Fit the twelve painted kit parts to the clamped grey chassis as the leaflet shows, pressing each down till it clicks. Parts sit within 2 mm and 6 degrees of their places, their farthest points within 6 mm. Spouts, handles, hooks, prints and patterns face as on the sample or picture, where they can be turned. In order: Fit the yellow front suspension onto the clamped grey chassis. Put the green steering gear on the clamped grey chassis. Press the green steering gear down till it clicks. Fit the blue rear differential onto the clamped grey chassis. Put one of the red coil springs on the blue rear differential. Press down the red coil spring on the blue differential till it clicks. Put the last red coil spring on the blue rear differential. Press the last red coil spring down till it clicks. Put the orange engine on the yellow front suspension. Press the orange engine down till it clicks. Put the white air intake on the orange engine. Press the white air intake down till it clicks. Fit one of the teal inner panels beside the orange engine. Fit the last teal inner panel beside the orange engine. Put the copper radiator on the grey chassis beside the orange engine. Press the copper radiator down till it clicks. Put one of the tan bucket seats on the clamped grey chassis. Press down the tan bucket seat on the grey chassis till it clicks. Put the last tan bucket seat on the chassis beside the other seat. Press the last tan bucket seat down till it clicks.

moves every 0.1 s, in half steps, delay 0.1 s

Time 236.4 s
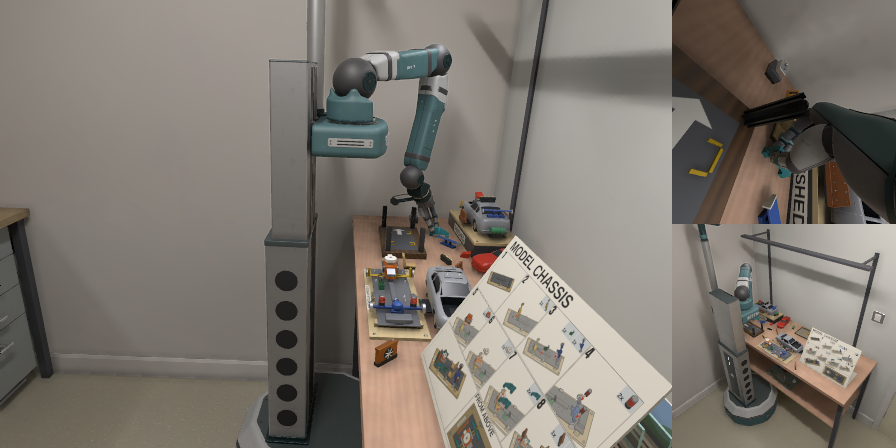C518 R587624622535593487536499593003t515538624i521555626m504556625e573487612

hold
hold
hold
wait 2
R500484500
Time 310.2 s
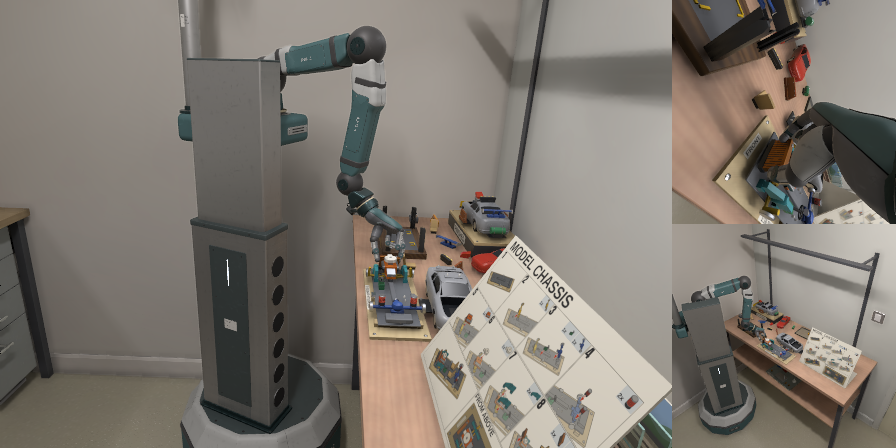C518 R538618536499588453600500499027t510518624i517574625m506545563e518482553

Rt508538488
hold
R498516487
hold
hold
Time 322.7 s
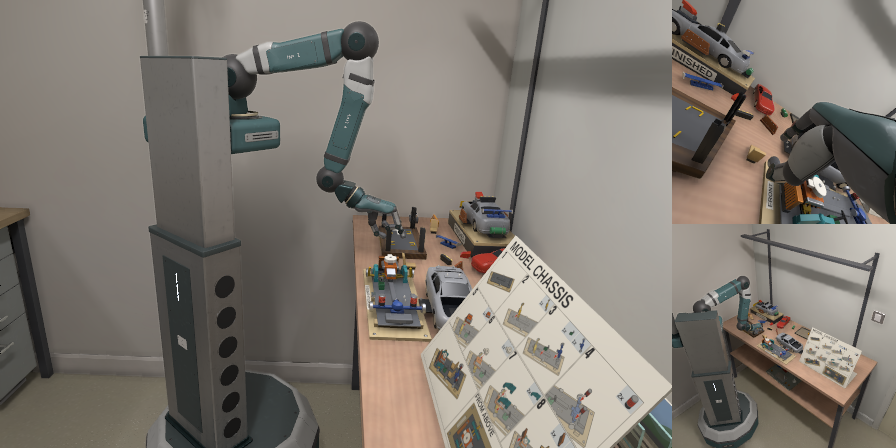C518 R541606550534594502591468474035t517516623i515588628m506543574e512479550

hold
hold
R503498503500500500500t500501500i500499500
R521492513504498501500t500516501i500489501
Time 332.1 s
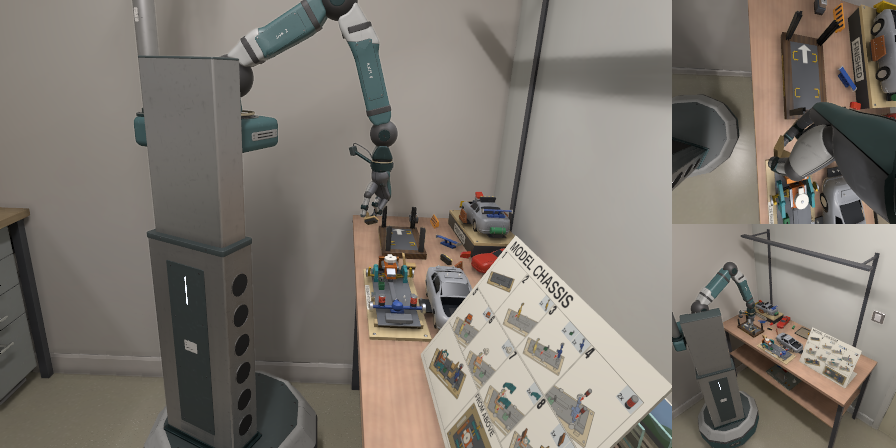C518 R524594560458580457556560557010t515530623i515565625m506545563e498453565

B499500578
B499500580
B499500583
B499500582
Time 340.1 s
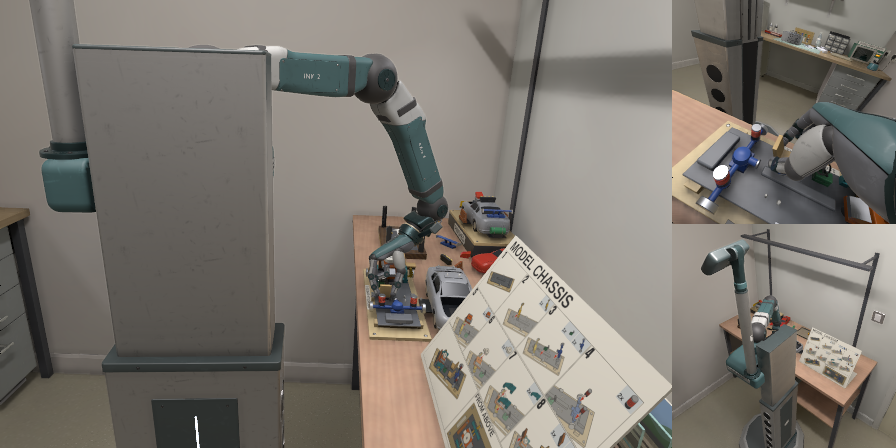C518 R532618488499589455400500501010t515530624i515565625m506545563e518499490

hold
hold
hold
R500498500
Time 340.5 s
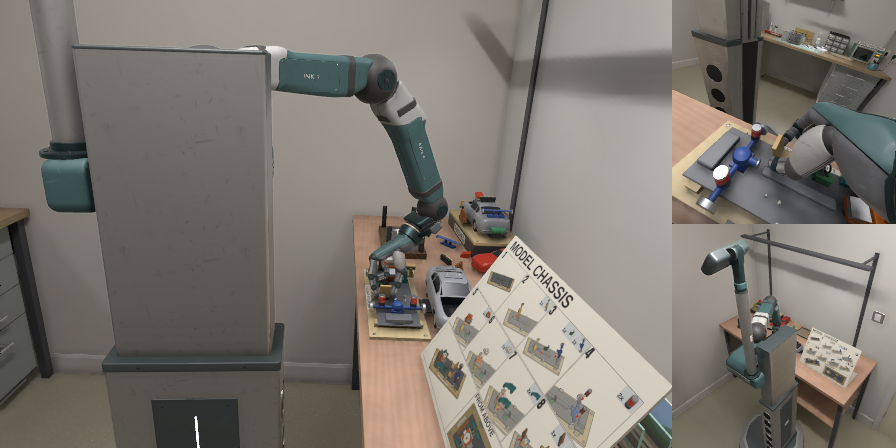C518 R532618488499589455400500501010t515530624i515565625m506545563e518500490

R500492500
hold
R500496500
hold
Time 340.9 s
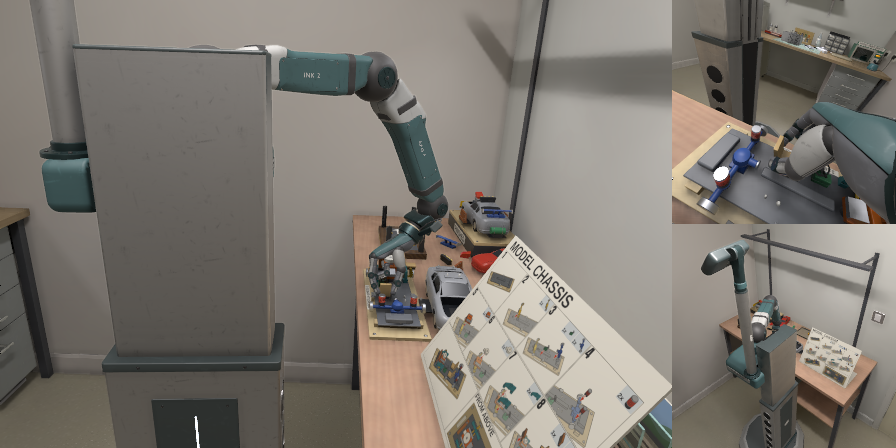C518 R532617488500589455400500501010t515530624i515565625m506545563e518498490

hold
hold
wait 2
R500500500497504500500
R498502499496506499500
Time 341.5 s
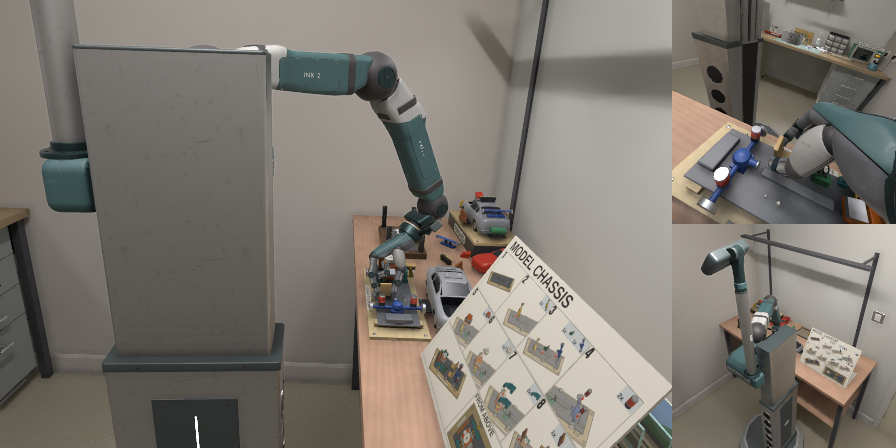C518 R532617488499589454400500502010t515530624i515565625m506545563e518499490

R498502499496504499500
hold
R500504500
R500506500
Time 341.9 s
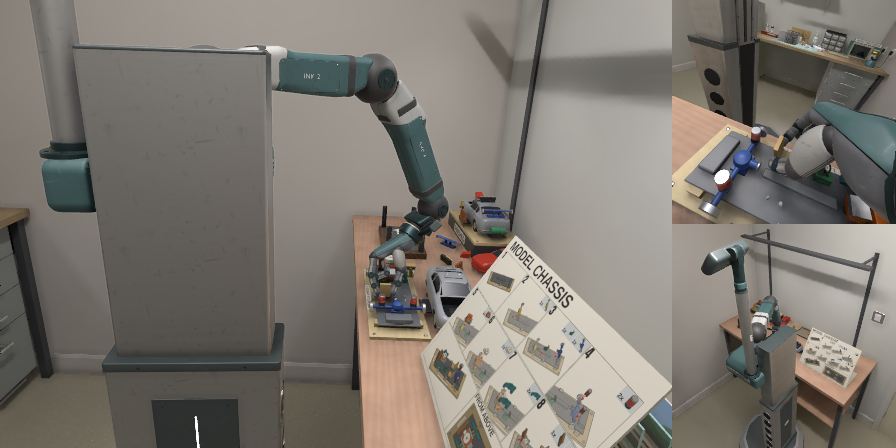C518 R531618488499588452400501504010t515530624i515565625m506545563e518500490

R500508500
R500506500
R500504500
hold
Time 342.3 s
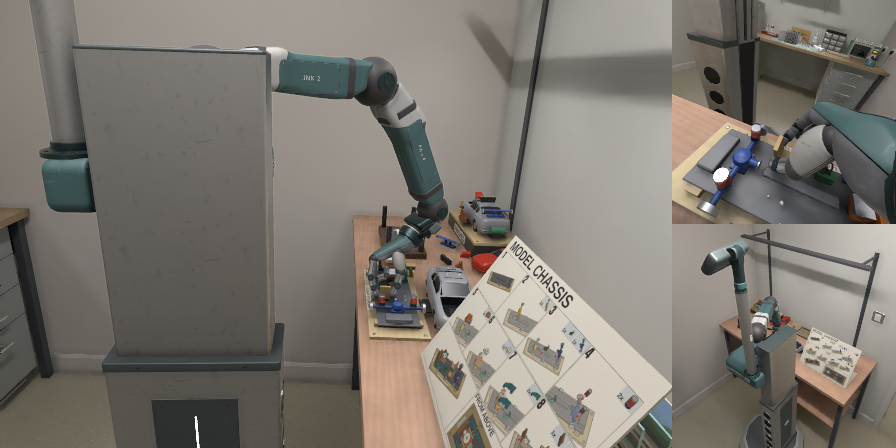C518 R531619488499588452400501504010t514530624i515565625m506545563e518501490

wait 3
Rt501508498i502492498
Rt500499500i500499500
Rt500498500i500502500
Rt500496500i499504500
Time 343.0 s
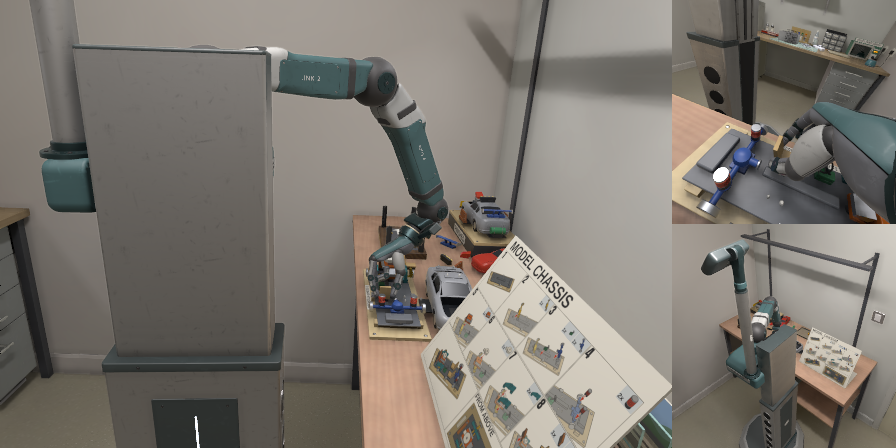C518 R531619488499588452400501504012t514528624i516566625m506545563e518501490

Ri500504500
hold
Rt501497500m500499505
Rt501497500m500498507
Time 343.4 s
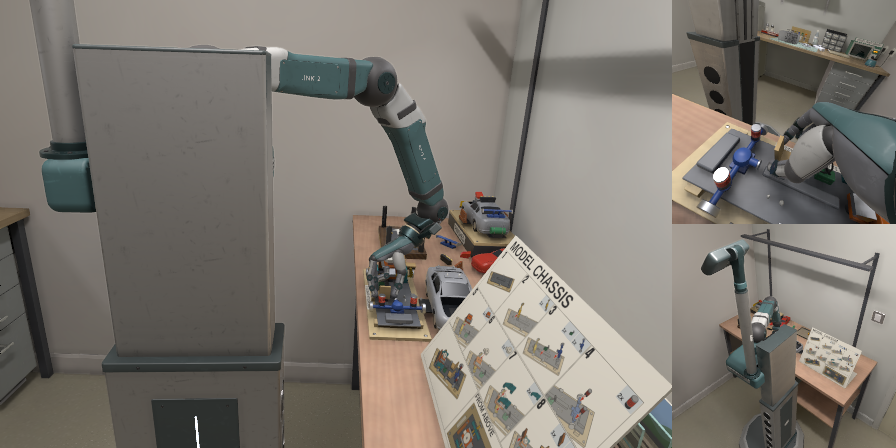C518 R531619488499588452400501504017t514525624i515570625m506545563e518501490

Rt501497500i500501500m500499508
Rm500500506
Rm500501504
Rt500499501m500500502
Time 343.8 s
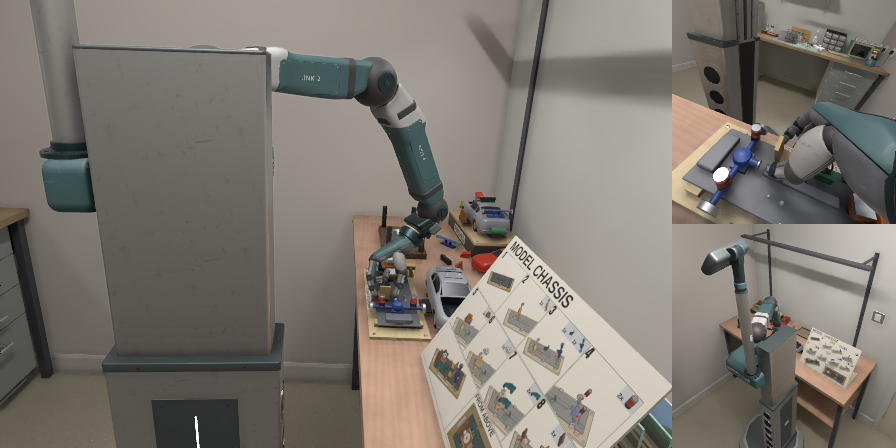C518 R531619488499588452400501504020t515522624i515572625m506543572e518501490

Rm500500502
hold
hold
R500484500
R500466500498502499500
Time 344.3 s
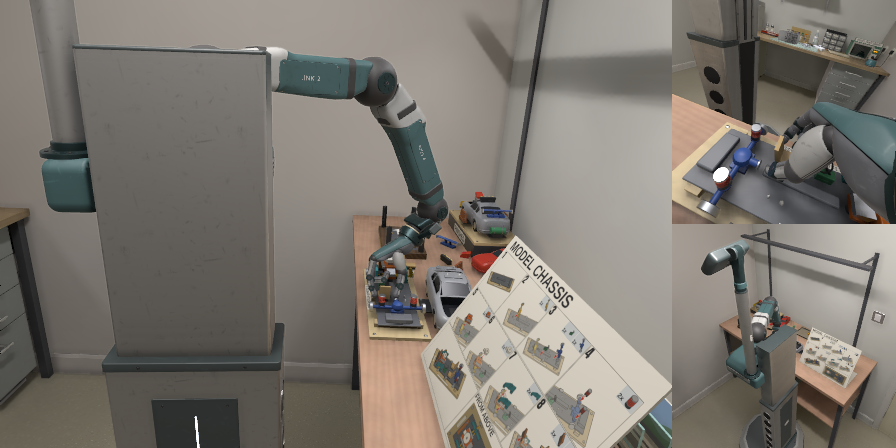C518 R531619488499588452400501504021t515522625i515572625m506543574e518501490

R500450500498506490500
R499444502496514480500
R497448503493526468500
R497460503491536458500
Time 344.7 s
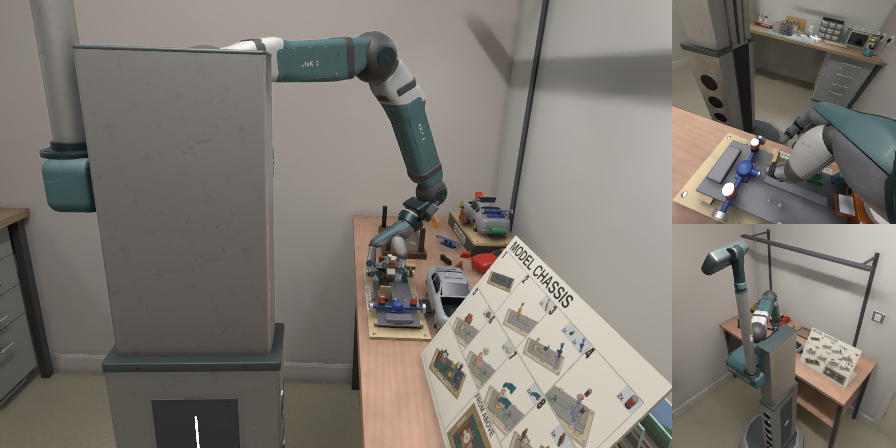C518 R532608488504587450401511511021t515522625i515572625m506543574e517489489

R497464503492542454500
R497466503495544456500
R499468502497546458500
R500474500501548459500
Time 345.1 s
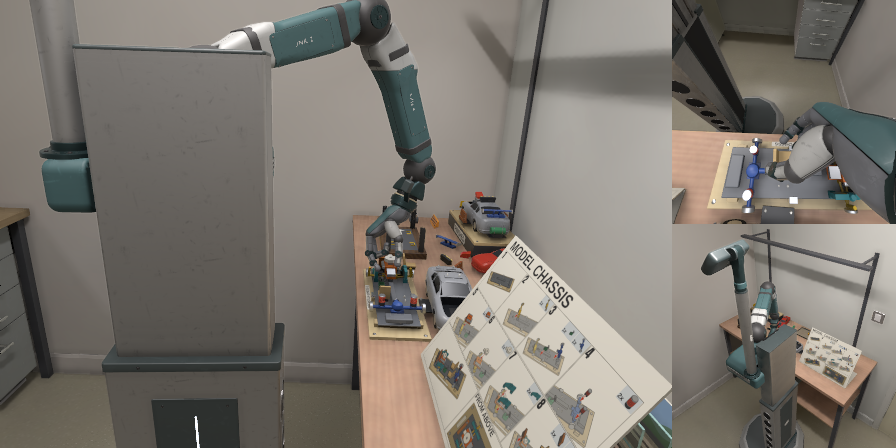C518 R531600489516581443418543539021t515522625i515572625m506543574e512471488

R502480501506550460500
R502488501506552463500
R500492500509552465500
R500494500513552466500
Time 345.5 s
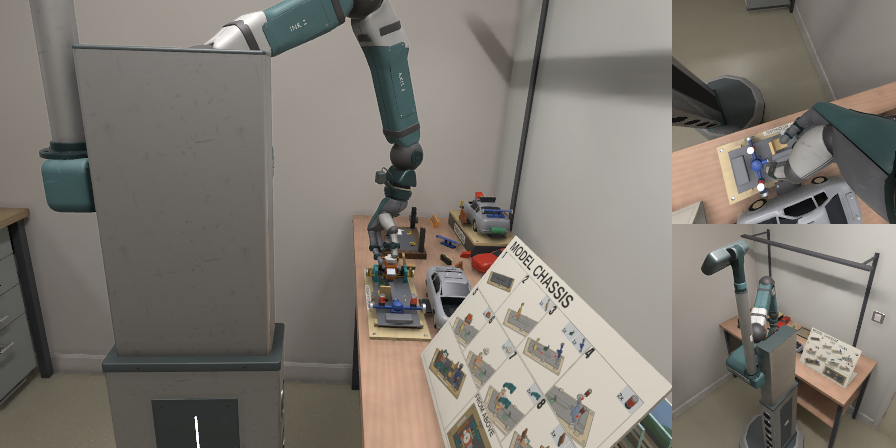C518 R531596489516578440459561568021t515522625i515572625m506543574e507458484

R500494500515552468500
R502496501518552470500
R502504501521552470500
R500512500524552473500
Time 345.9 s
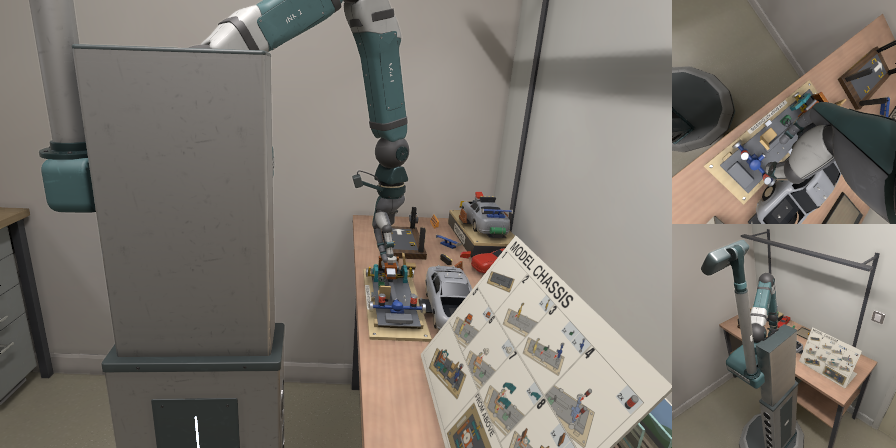C518 R531596489512582444498557582021t515522625i515572625m506543574e505453481

R500516500525552474500
R500518500529552475500
R500518500531550476500
R500518500531546479500
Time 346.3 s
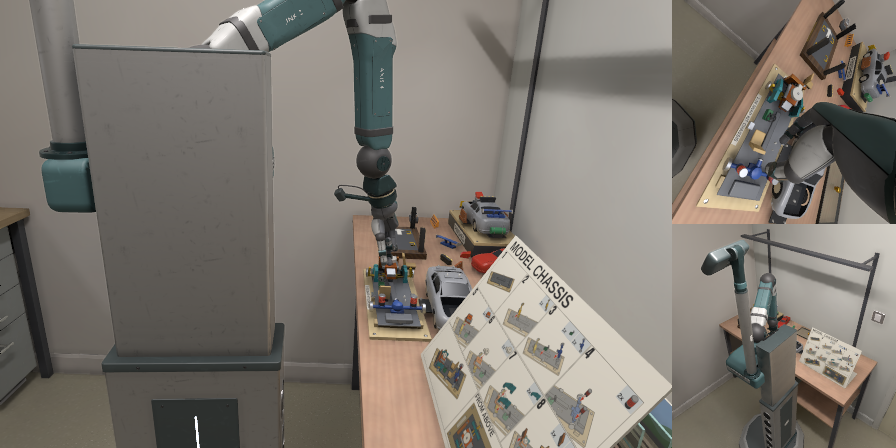C518 R531600490508591459544533583021t515522625i515572625m506543574e507454480

R498514499527536484500
R498510499520526489500
R500506500511514494500
hold
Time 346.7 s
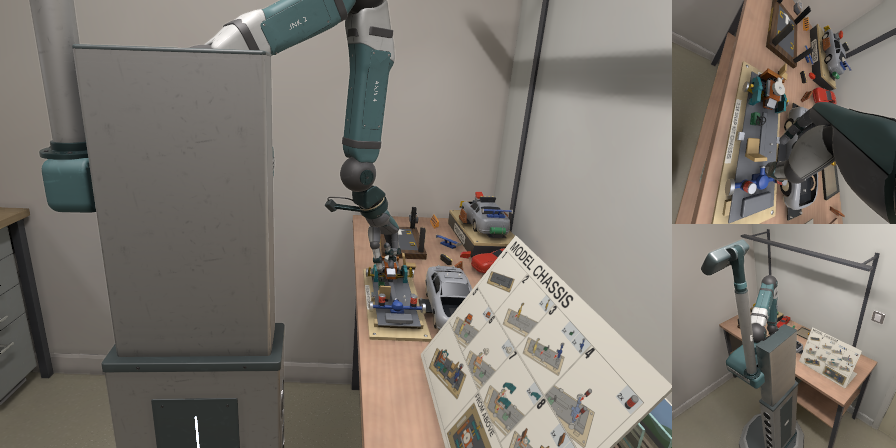C518 R531602490509595471563517576021t515522625i515572625m506543574e509458480

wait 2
Rt505502500i500504501m500500501
Rt528514498i500522500m499501514
Rt548535486i501547490m497530545
Rt546554469i507558478m497582543
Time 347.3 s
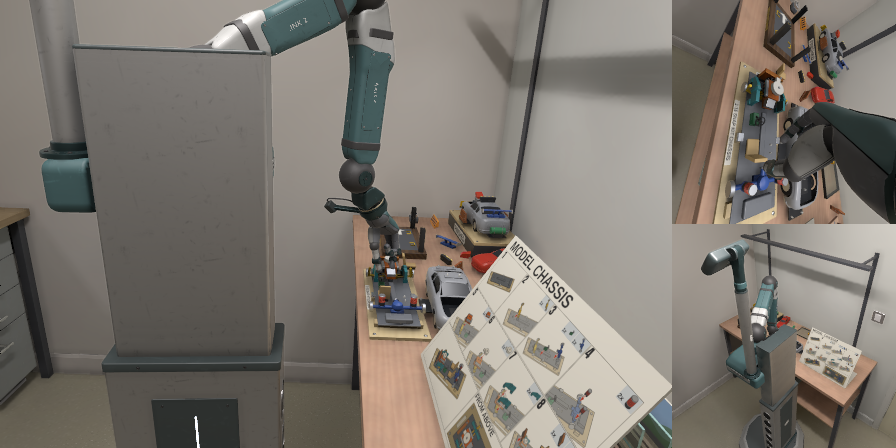C518 R531603490509596472563516576021t524525625i515579626m506543578e510459480

Rt520562457i509544476m499601513
Rt494551462i509524482m501575485
Rt486529477i506510491
Rt490510493i502500500m500507494
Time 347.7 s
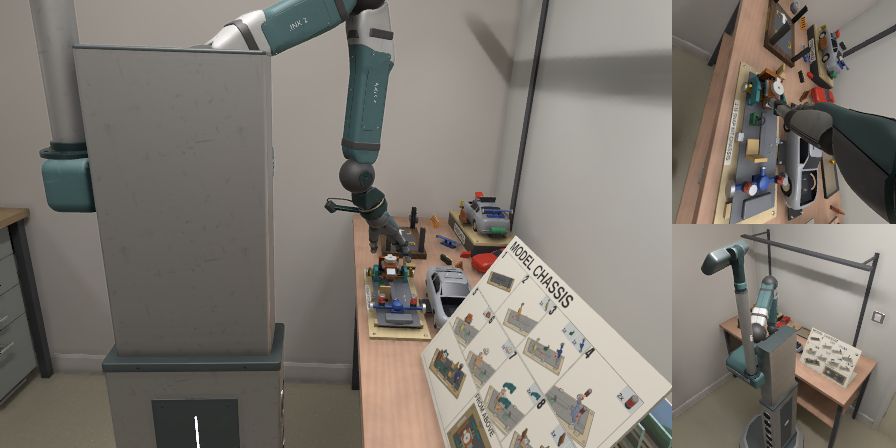C518 R531603490509596472563516576032t569591582i524638602m504640614e510459480

Rt497494506i494477518m499480512
Rt494478513i491445529m499433516
Rt483465512i492421521m501404483
Rt471456501i498430506m503424455
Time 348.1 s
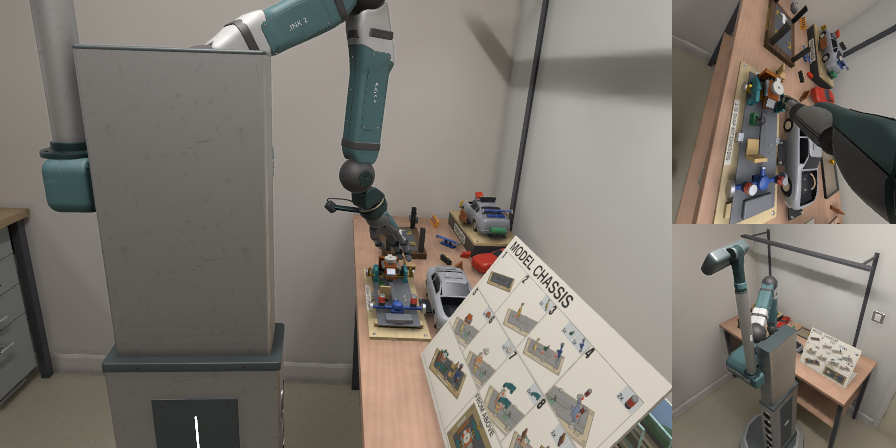C518 R531603490509596472563516576009t556594583i520618618m503620622e510459480

Rt473464493i501460497m502465455
Rt482477494i501486497
Ri500495499m500499492
Rt497497498
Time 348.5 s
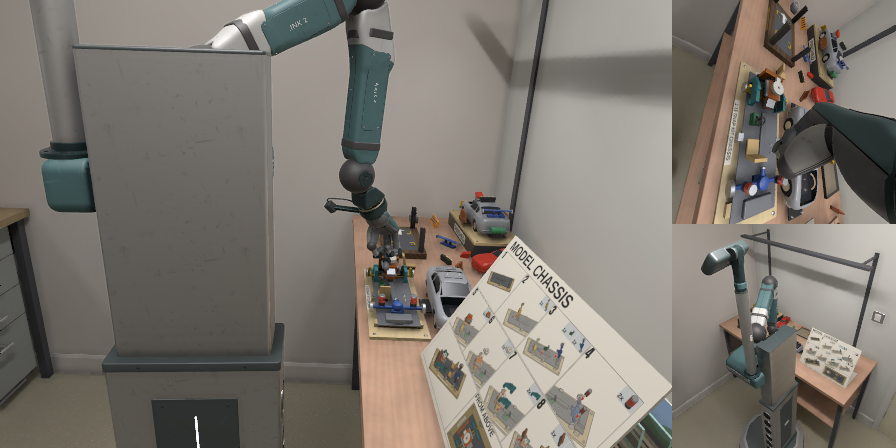C518 R531603490509596472563516576000t526549583i517551626m506544577e510459480

R498502499504504498500t498498499i500498499
R498506499511512494500i500499500
R498512499519522490500t498498499
R498516499529532488500i500499500
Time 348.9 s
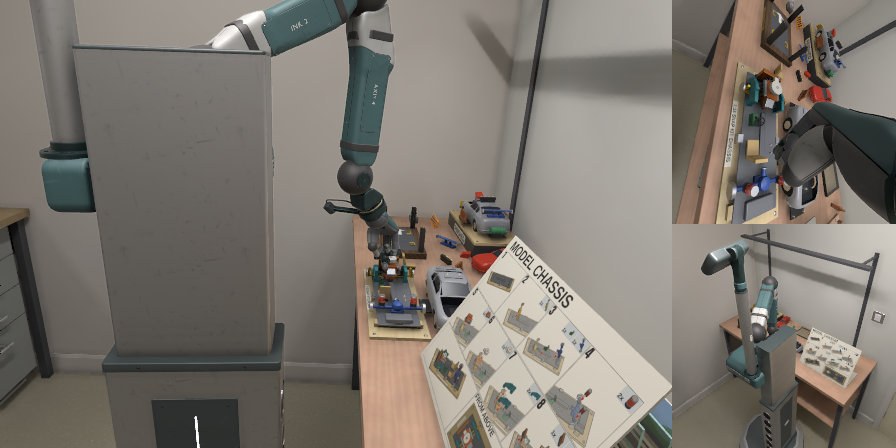C518 R531604490510597477568510573000t522545581i517548625m506544574e511462480

R497518497537536485500i500499500
R495520496541538483500
R495522496543536484500
R498522496544534485500
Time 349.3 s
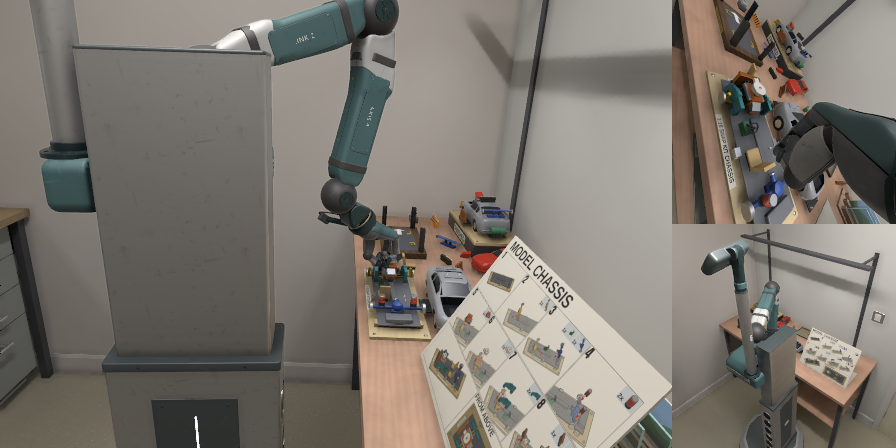C518 R531607491516599497583488555000t521544580i517547624m506544574e516471481

R498526496537526487500
R497534497525516490500
R498530499512508495500
hold
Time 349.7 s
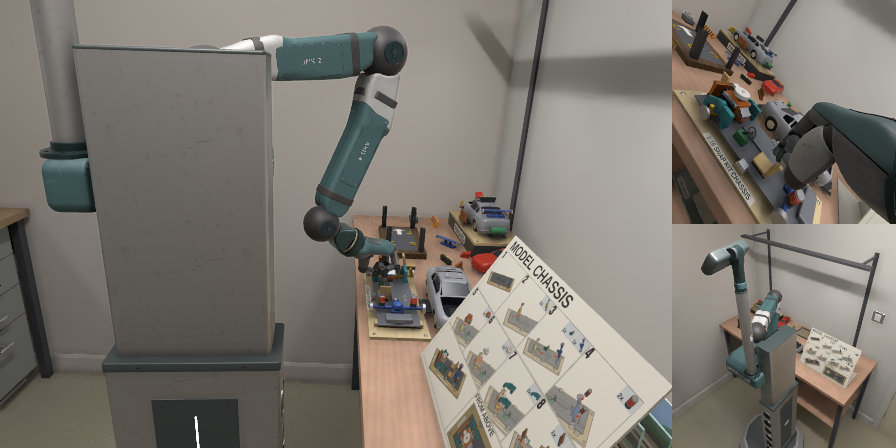C518 R530614491526594519590469531000t521544580i517547624m506544574e521491481

hold
R500500500500500500500
hold
hold
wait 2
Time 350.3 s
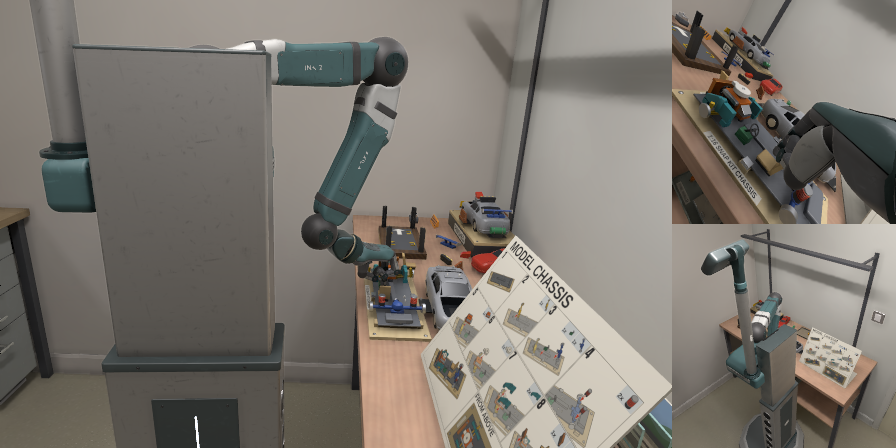C518 R530615491527594520590468530000t521544580i517547624m506544574e521492481

R500514500
R500528500
R499528502
R497518500
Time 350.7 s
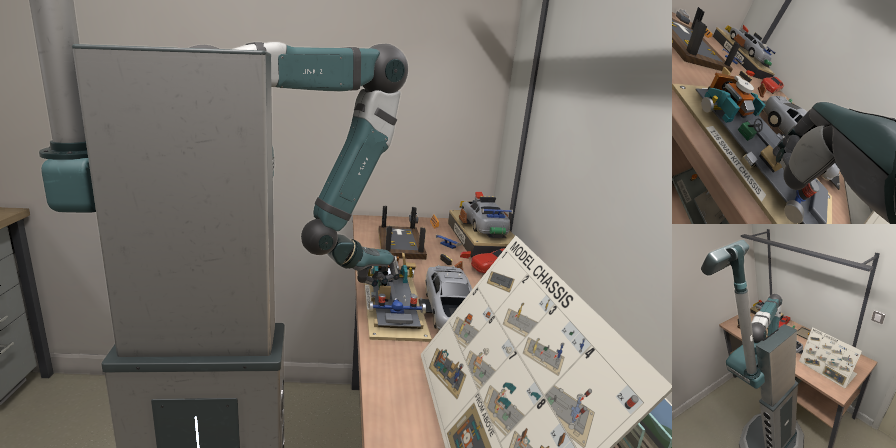C518 R530619491527594520590468530000t521544580i517547624m506544574e522496482

R498514499
R498518499500500500500i500501500
R498524499
R500528500i499502501
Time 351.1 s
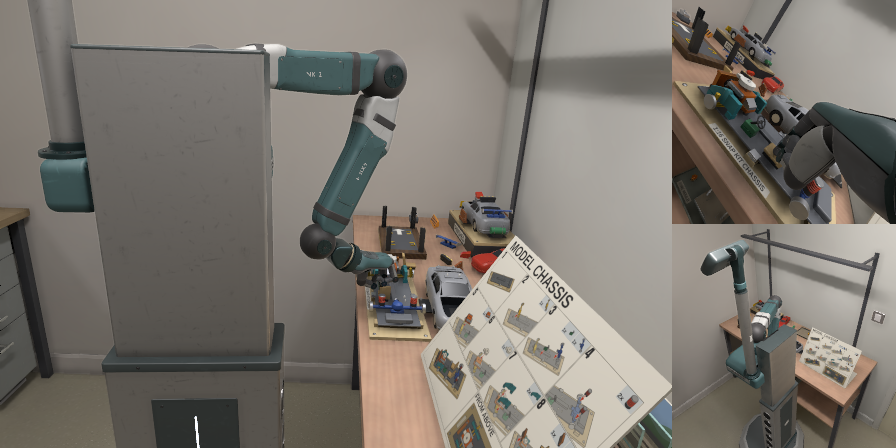C518 R530619491528594521589467530000t521544580i518547624m506544574e522498482

R497528500i500501500
Rm501500501
Ri500501500
hold
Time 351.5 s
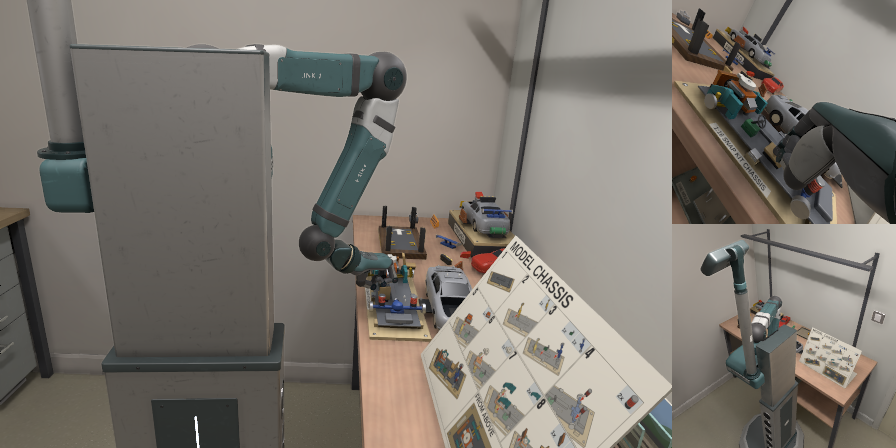C518 R530620491529593521589466530000t521544580i518547624m507544574e522499482

hold
R500516500
R500504500
R503492500i499502500
R503482500m499500500
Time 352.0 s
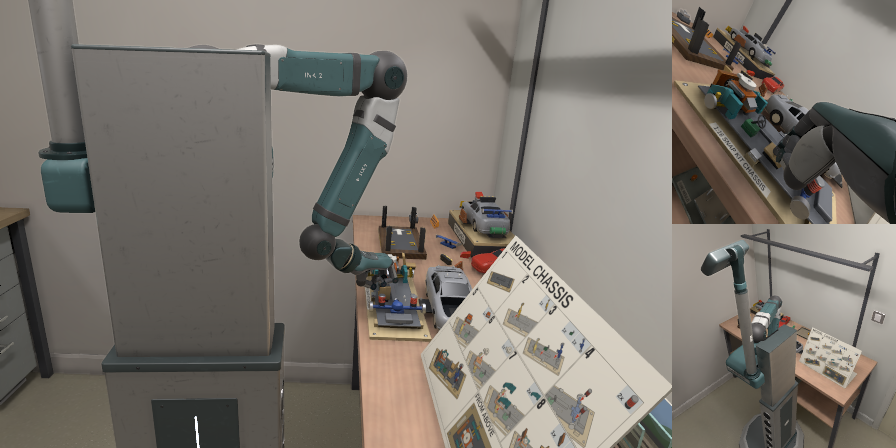C518 R530620491527594521590467530000t521544580i518547624m507544575e522497482

R500482500i499502501
Ri500501500
Ri500502501
hold
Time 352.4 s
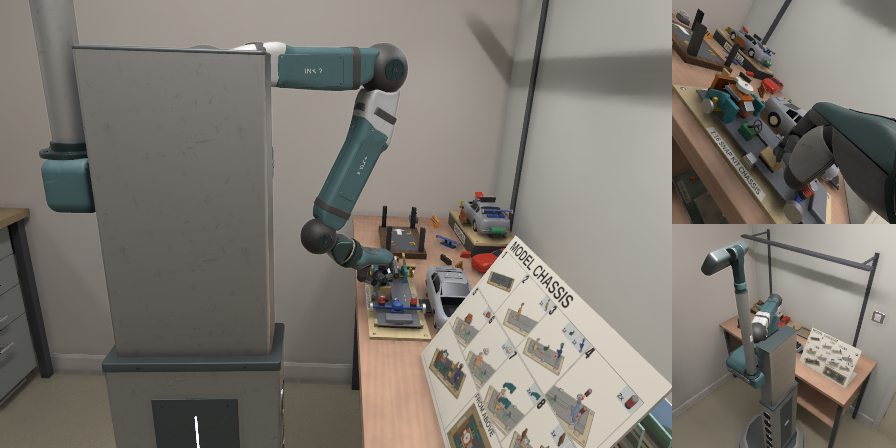C518 R530617491527594520590468530000t521544580i517547624m506544575e522495482

R500498500i500501500
R500484500
R499468504502500501500
R502456525508500507500
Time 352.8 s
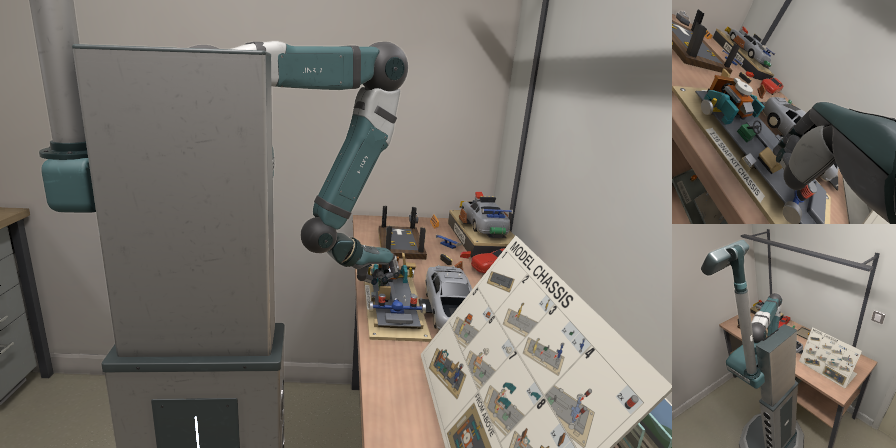C518 R530616491527594520590468530000t521544580i518548624m506544575e521493482

R502452552514500515500
R500464585520502525500
R495476612524502534500
R486484623521504537500
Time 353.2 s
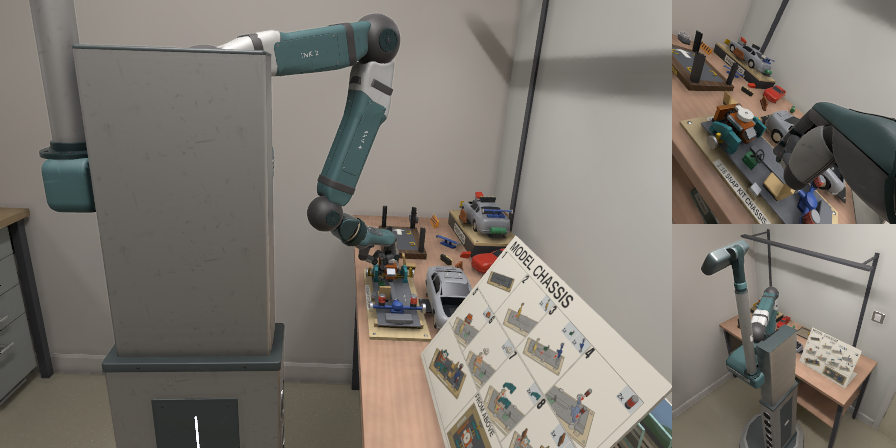C518 R530606505514594531594477526000t521544580i517548624m506544575e513477490

R479486619520504535500
R477488597515504529500
R481490571509504521500
R489494538504502511500
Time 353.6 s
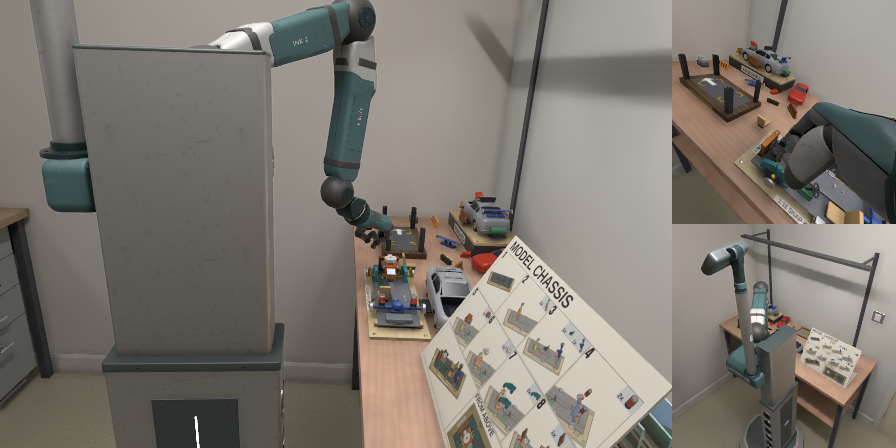C518 R526604526495591542598496522000t521544580i517548624m506544575e505471498

R494498513
hold
hold
B504500496
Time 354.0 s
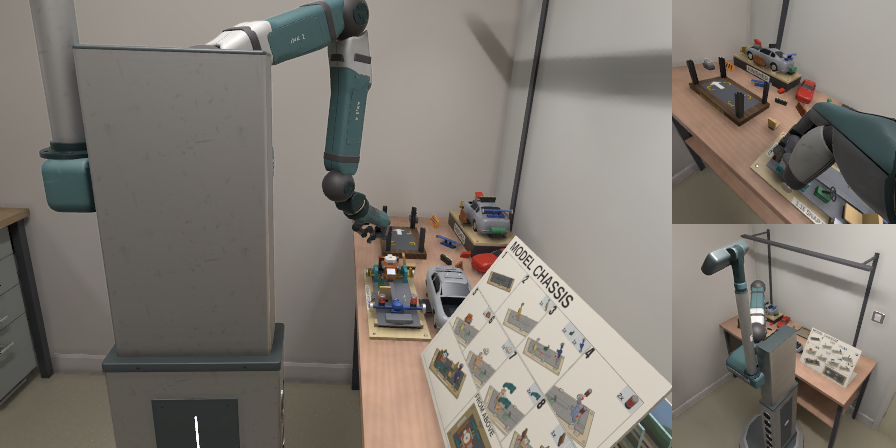C518 R524603531491590543598500521000t521544580i517548624m506544575e502469500

B515500484
R500502503500500500500 B530499468
B544498453
R502502504 B553497445
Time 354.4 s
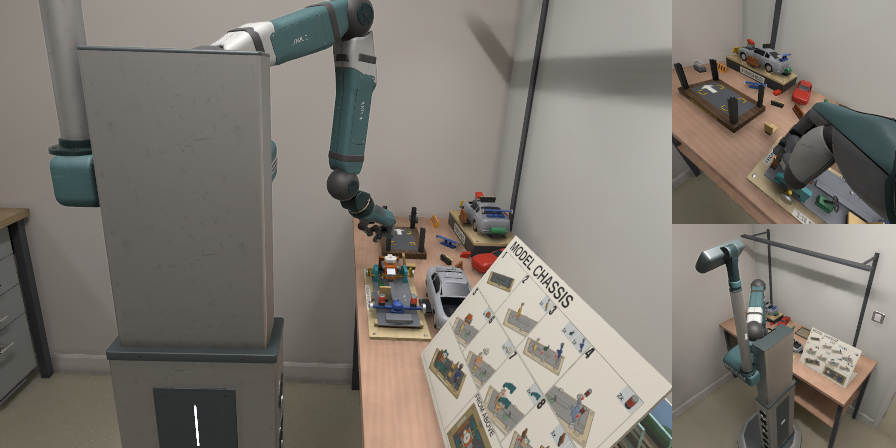C518 R532603535494590544599500512000t521544580i517548624m506544575e508469506

R503500500 B556497443
B552498447
B543498456
B530499467
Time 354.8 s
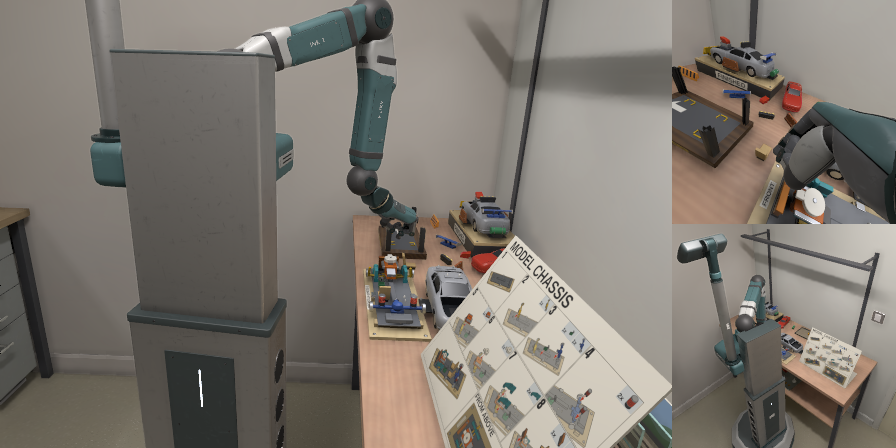C518 R546603542501590544600500498000t521544580i517548624m506544575e517469515

B515500485
R497498497
hold
hold
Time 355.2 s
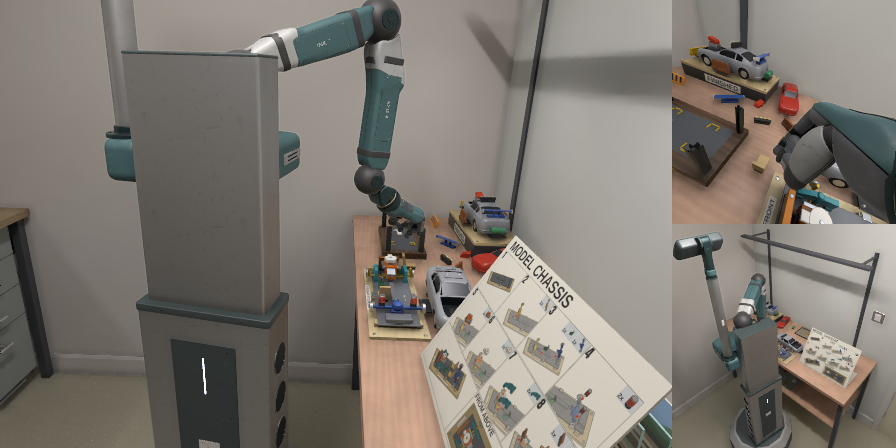C518 R551603543503590544600500494000t521544580i517548624m506544575e521469519

hold
Ri500497500
Rt499501505i499504502
Rt498495525i498522505
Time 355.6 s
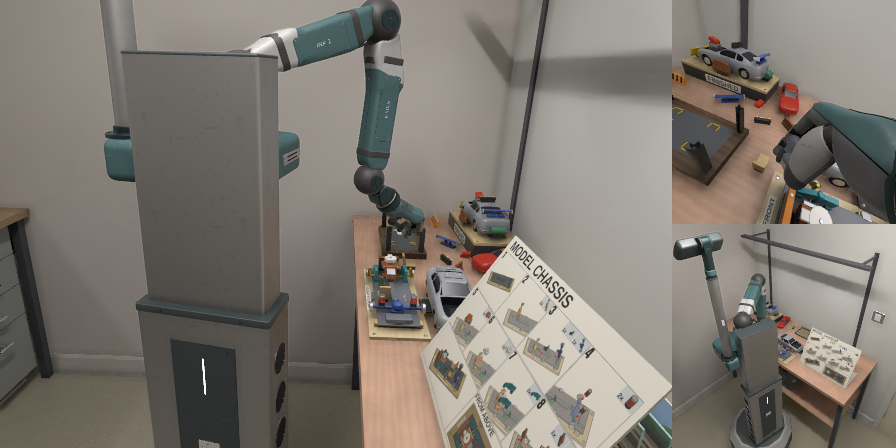C518 R551603543503590544600500494000t521544581i517547624m506544575e521469519

Rt496473541i498543503
Rt495449535i499545499
Rt496453518i500536495
Rt498469503
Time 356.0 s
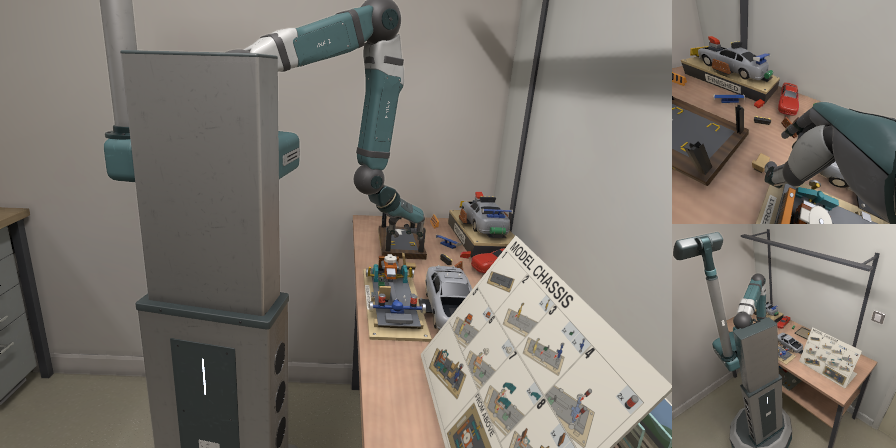C518 R551603543503590544600500494054t516501625i515597626m506544575e521469519

Rt499487499
Rt500495499
Rt500498499
hold
hold
